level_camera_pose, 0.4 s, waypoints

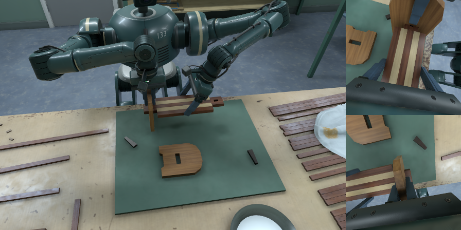R -81 611 661, 0 100 -1, -99 0 -15, 14. L 45 637 679, -49 87 -8, -14 1 99, 90. Base. Camera 735, 0 72 70, 100 0 0
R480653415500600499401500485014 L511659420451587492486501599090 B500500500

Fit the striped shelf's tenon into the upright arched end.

R482653415500600499401500485000 L509659420451587492486501599080
